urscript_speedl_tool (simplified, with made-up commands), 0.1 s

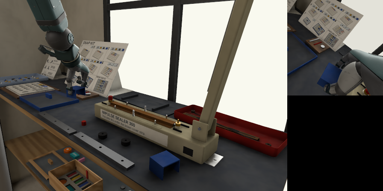R -255 213 776, -21 97 12, 48 0 88, 30, tips 15 16 124, 16 77 125, 7 44 64. Base. Camera 310, 1 28 96, 100 -3 0

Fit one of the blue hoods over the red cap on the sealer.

speedl(in_tool([-0.128, 0.046, -0.105, -0.08, -0.01, 0.26]), a=5)
rq_move(216)
set_thumb([0.000, 0.000, 0.000])
set_index([0.000, 0.000, 0.000])
set_middle([0.000, 0.000, 0.000])
set_base([0.000, 0.000, 0.00])
